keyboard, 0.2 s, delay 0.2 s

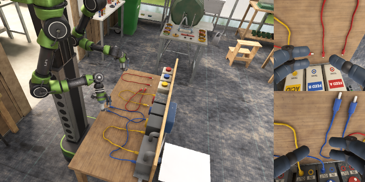R -131 956 868, 36 93 3, 15 -9 98, 30, tips 0 -24 130, 12 23 131, -12 23 131. L -15 904 1294, 36 93 2, 34 -15 93, 30, tips 0 24 129, 12 -23 130, -12 -23 131. Base. Camera 1895, 5 67 74, 100 -8 0

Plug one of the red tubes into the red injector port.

B 0 31 0.0
